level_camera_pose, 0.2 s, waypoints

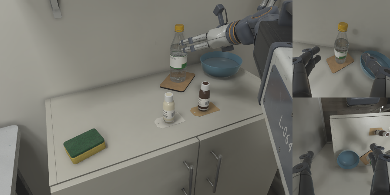R 389 181 693, 0 100 0, -93 0 -37, 126, tips 0 -75 146, 12 74 147, -12 74 147. L 153 266 703, -44 42 79, 87 -1 49, 98, tips 0 58 146, 12 -57 147, -12 -57 147. Camera 458, -3 56 83, 100 5 0
R597545423500600500407500463126t500500500i500500500m500500500 L538567426456542579587499549098t500500500i500500500m500500500

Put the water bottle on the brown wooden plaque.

L540563422455542579587500550098
